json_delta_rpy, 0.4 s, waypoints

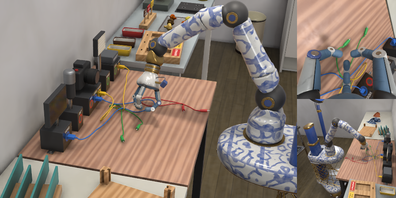R 530 84 60, 10 52 -85, 93 25 27, 22, tips 0 -19 133, 17 9 133, -16 10 133. Base. Camera 135 1695 989, 20 -86 -47, -97 -24 3

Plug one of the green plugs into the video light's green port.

{"arm": {"position": {"x": 2.4, "y": 30.4, "z": -58.3}, "rotation": {"roll": 0.1, "pitch": 0.0, "yaw": 0.8}, "thumb": {"thumb_x": 0.0, "thumb_y": 0.1, "thumb_z": 0.0}, "index": {"index_x": 0.1, "index_y": 0.5, "index_z": 0.6}, "middle": {"middle_x": 0.1, "middle_y": 0.0, "middle_z": 0.1}}}
